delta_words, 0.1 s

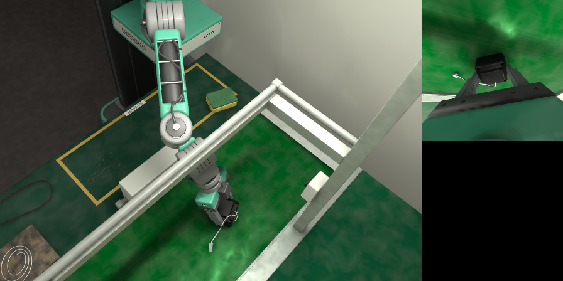R 90 976 379, 32 94 -11, 33 0 95, 72. Camera 1767, 5 85 53, 100 -6 0

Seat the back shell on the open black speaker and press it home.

R left 1 down 2 tipaway 0 open 18
